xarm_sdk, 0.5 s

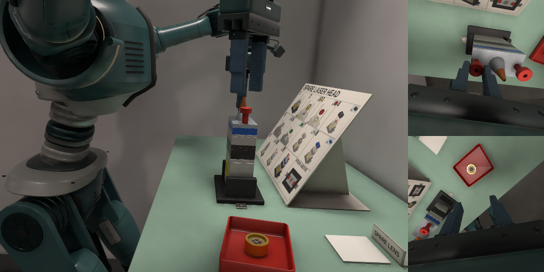R 344 -253 281, 2 1 -100, -56 -83 -1, 50. L 375 43 219, 0 0 -100, -9 -100 1, 24. Base. Camera 276 -717 304, 1 97 -22, 100 0 5
right.set_servo_cartesian([343.9, -253.5, 280.7, -179.2, -0.6, -34.3])
right.set_gripper_position(387)
left.set_servo_cartesian([374.6, 42.6, 219.1, 179.7, 0.2, -5.0])
left.set_gripper_position(187)
base.move(0.0, 0.0, 0.0)

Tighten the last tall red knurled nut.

right.set_servo_cartesian([344.3, -253.9, 280.1, -179.2, -0.5, -34.3])
left.set_servo_cartesian([376.0, 41.5, 219.0, 180.2, -0.7, -70.6])
left.set_gripper_position(112)
base.move(-0.1, 0.0, 0.0)
